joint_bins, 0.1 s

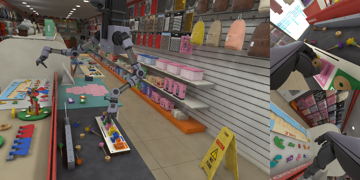R joints 40 38 49 158 69 -154, 541 -698 328, -35 -46 -82, 62 -77 16, 96, tips 15 -12 123, 26 105 124, 5 106 125, -16 106 122, -40 102 103. L joints -24 24 87 -15 -44 71, 300 499 98, -1 1 -100, -67 -74 0, 26, tips 15 -26 124, 22 -68 126, 5 -66 125, -12 -43 55, -28 -40 51. Torso joints 696. Base. Camera 960 1614 745, -60 -75 -28, -79 60 8

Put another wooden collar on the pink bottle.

128 128 128 128 128 128 255 128 128 128 128 128 128 128 128 128 128 128 128 128 128 128 124 136 129 158 147 82 28 128 128 128 128 128 128 128 128 128 128 128 128 128 128 128 128 128 128 128
